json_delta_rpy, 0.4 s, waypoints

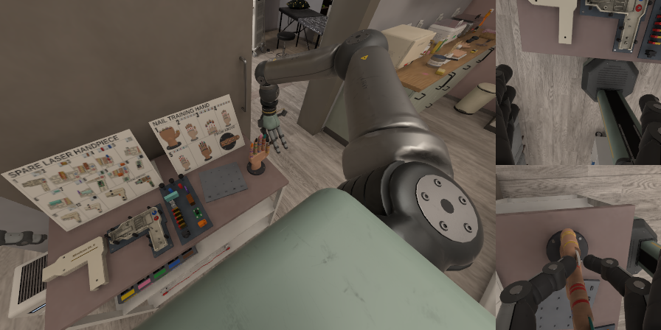R 528 -456 177, -16 0 -99, -99 -2 16, 6, tips 0 -11 144, 23 91 139, 0 13 146, -23 90 139. L 426 338 391, 0 0 -100, 0 -100 0, 126, tips 0 76 145, 23 -74 147, 0 -74 147, -23 -74 147. Base. Head -35 53. Camera 115 -43 747, 49 -34 -80, -57 -82 0

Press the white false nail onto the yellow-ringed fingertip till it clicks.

{"right": {"position": {"x": 0.3, "y": -0.3, "z": 3.8}, "grip": 0.11, "thumb": {"thumb_x": 0.0, "thumb_y": -5.4, "thumb_z": 0.9}, "index": {"index_x": 0.0, "index_y": 6.0, "index_z": -5.0}, "middle": {"middle_x": 0.0, "middle_y": 2.0, "middle_z": 0.3}, "ring": {"ring_x": 0.0, "ring_y": 7.2, "ring_z": -5.8}}, "left": {"position": {"x": 0.3, "y": -0.1, "z": -0.1}, "rotation": {"roll": 0.0, "pitch": -0.1, "yaw": 0.0}}, "base": {"forward": -0.1, "left": -0.2, "turn_left": 0.0}}
